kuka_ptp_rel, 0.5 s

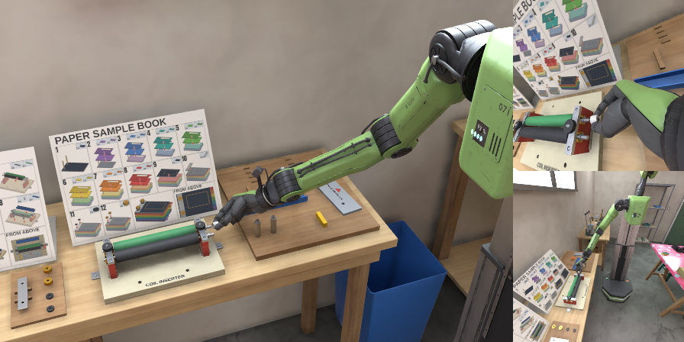R joints -6 33 66 -18 138, 479 -487 65, 85 23 -48, 1 -91 -42, 3, tips 14 34 124, 18 60 126, 7 45 63, -10 43 56. Torso joints 899. Base. Camera 726 631 1052, -25 -77 -58, -95 31 -1

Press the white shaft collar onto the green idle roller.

PTP_REL {A1 0.09, A2 -0.10, A3 0.14, A4 -0.22, A5 -0.11}
GRIP(0.0)
SET_thumb({thumb_x 1.9, thumb_y -0.3, thumb_z -0.4})
